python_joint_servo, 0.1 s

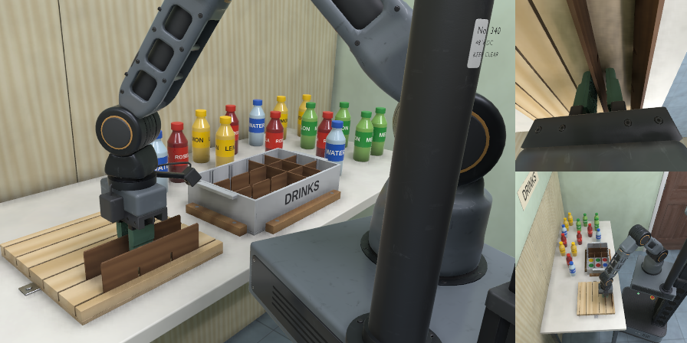R joints -49 35 113 0 31 -63, 336 314 46, 0 0 -100, -93 -36 -1, 16. Torso joints 503. Base. Camera -290 445 388, 83 -45 -33, -47 -88 4
arm.servo_j([-0.851, 0.614, 1.977, -0.003, 0.545, -1.091])
arm.gripper.move(0.016)
torso.move(0.503)
base.move(0.000, 0.000, 0.000)

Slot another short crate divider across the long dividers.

arm.servo_j([-0.851, 0.616, 1.975, -0.003, 0.546, -1.091])
arm.gripper.move(0.000)
